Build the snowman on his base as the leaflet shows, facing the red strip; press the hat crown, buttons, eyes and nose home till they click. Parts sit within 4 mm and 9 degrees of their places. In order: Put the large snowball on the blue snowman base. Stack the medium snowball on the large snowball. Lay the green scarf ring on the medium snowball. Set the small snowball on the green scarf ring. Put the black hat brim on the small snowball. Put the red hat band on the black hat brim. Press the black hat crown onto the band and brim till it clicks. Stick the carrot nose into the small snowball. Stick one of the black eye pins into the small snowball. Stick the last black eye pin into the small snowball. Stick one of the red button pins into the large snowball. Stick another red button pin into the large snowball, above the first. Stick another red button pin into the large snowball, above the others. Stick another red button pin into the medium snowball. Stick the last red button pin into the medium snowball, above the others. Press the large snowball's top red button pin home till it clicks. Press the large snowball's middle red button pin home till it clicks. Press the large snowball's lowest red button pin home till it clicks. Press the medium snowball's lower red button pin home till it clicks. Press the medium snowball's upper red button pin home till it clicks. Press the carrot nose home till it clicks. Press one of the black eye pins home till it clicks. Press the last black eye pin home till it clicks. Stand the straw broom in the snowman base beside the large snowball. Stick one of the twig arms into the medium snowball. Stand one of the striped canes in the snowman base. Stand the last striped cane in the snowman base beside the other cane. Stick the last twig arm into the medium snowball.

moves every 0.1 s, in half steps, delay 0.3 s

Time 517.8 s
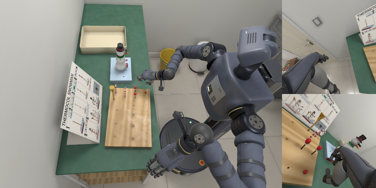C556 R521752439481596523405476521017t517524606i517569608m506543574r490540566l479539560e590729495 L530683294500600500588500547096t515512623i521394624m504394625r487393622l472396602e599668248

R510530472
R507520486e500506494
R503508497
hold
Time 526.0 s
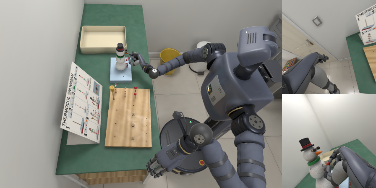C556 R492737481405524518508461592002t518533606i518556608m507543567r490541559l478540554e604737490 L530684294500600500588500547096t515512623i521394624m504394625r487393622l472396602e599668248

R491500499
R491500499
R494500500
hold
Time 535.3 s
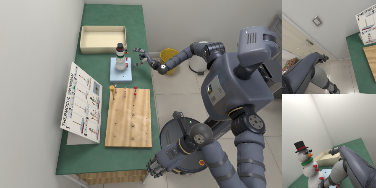C556 R505737485405530504492462592096t515488623i524604625m507606625r490540566l479539560e617723504 L530684294500600500588500547096t515512623i521394624m504394625r487393622l472396602e599667248

R484500524497464486500e529470512
R483500522497464486500e518478508
R482500520499462487500e507482508
R481500518499462487500e496480510
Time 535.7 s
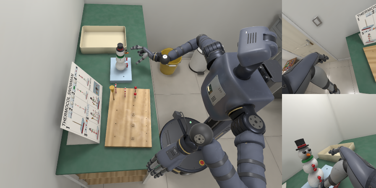C556 R504737490410538477464466587096t515488623i524604625m507606625r490540566l479539560e627712510 L530684294500600500588500547096t515512623i521394624m504394625r487393622l472396602e600668248

R481500516497462488500
R478500515497462488500
R477500513497464488500
R477502511497464488500
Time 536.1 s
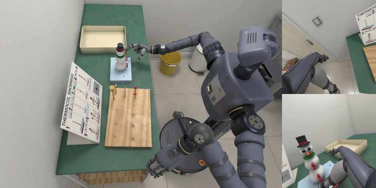C556 R500738493424546454438472574096t515488623i524604625m506606625r490540566l479539560e628707512 L530683294500600500588500547096t515512623i521394624m504394625r487393622l472396602e600668248

R477504511497462488500
R474502510497462488500
R475502508497464488500
R477502507498470490500
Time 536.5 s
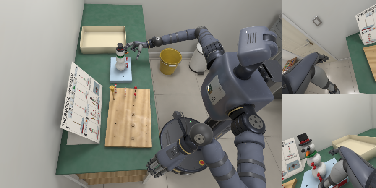C556 R496738495444550434419480554096t515488623i524604625m506606625r490540566l479539560e620700516 L530683294500600500588500547096t515512623i521394624m504394625r487393622l472396602e599668248

R479502506498472490500
R478502504498472490500
R475502503498470490500
R471506498500468489500
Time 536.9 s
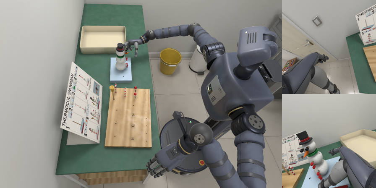C556 R492739497467552421406488532096t515488623i524604625m507606625r490540566l479539560e606696517 L530683294500600500588500547096t515512623i521394624m504394625r487393622l472396602e600667248

R466508496500468489500
R464506491499470492500
R464506484498480494500
R470506484
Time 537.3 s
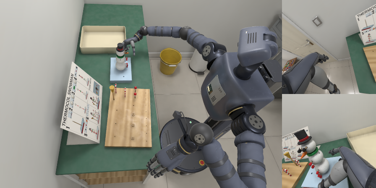C556 R488740497489553416401495510096t515488623i524604625m506606625r490540566l479539560e590702512 L530683294500600500588500547096t515512623i521394624m504394625r487393622l472396602e599667248

R486502491502498499500
hold
R501498502
hold
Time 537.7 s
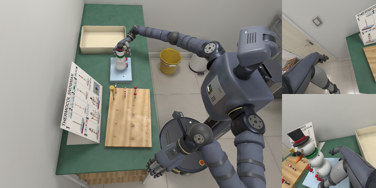C556 R481742495504552415400500495096t515488623i524604625m506606625r490540566l479539560e571704502 L530684294500600500588500547096t515512623i521394624m504394625r487393622l472396602e599667248

hold
hold
hold
hold
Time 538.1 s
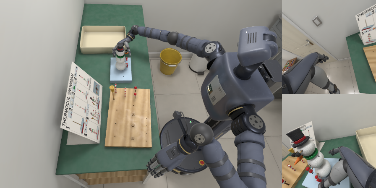C556 R481742494505552415400500495096t515488623i524604625m506606625r490540566l479539560e571704502 L530683294500600500588500547096t515512623i521394624m504394625r487393622l472396602e599667248

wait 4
R500510485
R503520469
R503524458
R503524458498500501500
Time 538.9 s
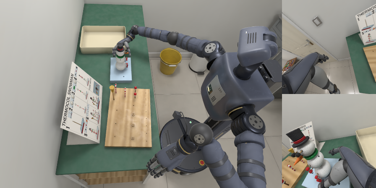C556 R481742494504553415400500495096t515488623i524604625m506606625r490540566l479539560e571704502 L530683294500600500588500547096t515512623i521394624m504394625r487393622l472396602e599668248

R501524459
R501522465t500510502i500497500m500496500
R501512480t500511502i500496500m500495500
R501504493i500497500m500495500
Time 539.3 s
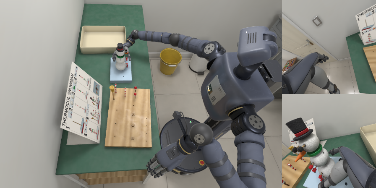C556 R481747486504552415400500495096t515488623i524604625m506606625r490540566l479539560e575707503 L530683294500600500588500547096t515512623i521394624m504394625r487393622l472396602e599667248

Rt500505500i500501499m500495500
R500500500t500504500i500503498m500495500
Rt499500500i500508498m500499500
Rt500508501i500504499m500496500r500500499l500500499
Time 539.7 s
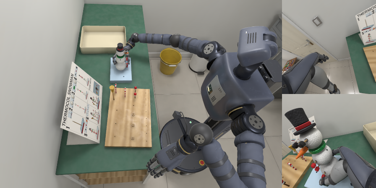C556 R481749482504552415400500495085t515498625i523596627m506601625r490540566l479539560e577709502 L530683294500600500588500547096t515512623i521394624m504394625r487393622l472396602e599667248

Rt500522501i500496501m500490501r500500497l500500497
Rt501535499i499486503m500484500l501500497
Rt501535497i499486502m499481499r500500497
Rt501531496i499488501m499478498r500500497l501501498
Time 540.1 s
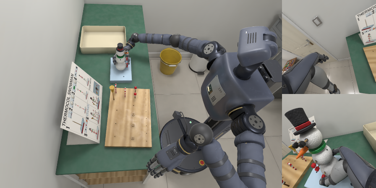C556 R481750482504552415400500495086t515500625i523600626m506600625r490540565l478539559e577709502 L530683294500600500588500547096t515512623i521394624m504394625r487393622l472396602e599667248

Ri499488501l501500498
Rr500500497l500500498
Ri499490501m500479499r500500497l500500498
Rl500500498
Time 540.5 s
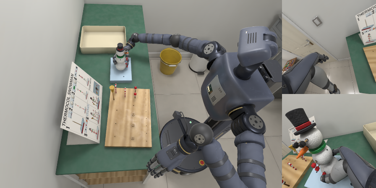C556 R481749482504552415400500495074t515507625i523593628m506598625r491540561l479540556e577709502 L530683294500600500588500547096t515512623i521394624m504394625r487393622l472396602e599667248

Rr499501498l500501498
Rt501523498i499492501m500484500
Rt500508500i500498500m500495500r500500501l500500501
R501500502t500499500i500501500m500501500
Rt500498500i500502500m500502500
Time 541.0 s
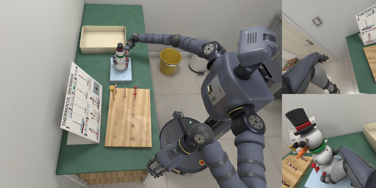C556 R481749482504552415400500495074t515507625i523593628m506598625r490541558l479540553e577709502 L530683294500600500588500547096t515512623i521394624m504394625r487393622l472396602e599667248

Rt500497500i500503500m500503500
Rt500497500m500504500
Rt500486498i500505498m500506500r500500502l500500502
Ri500507498m500504500
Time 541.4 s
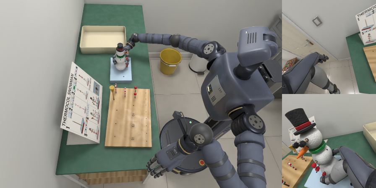C556 R481749482504552415400500495079t516504625i524595627m506601625r490540559l479540554e577709502 L530683294500600500588500547096t515512623i521394624m504394625r487393622l472396602e600668248

Rt500489498i500508497
Ri500508498r500500502l500500502
hold
Rr500500502l500500502
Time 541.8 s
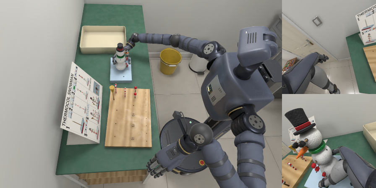C556 R481750482504552415400500495096t515491624i523599626m506606625r491540561l478540555e577709502 L530683294500600500588500547096t515512623i521394624m504394625r487393622l472396602e599667248

R500500500r500500502l500500502
R500508500i500501500
R500518500r500500502
R500520500r500500502l501499501
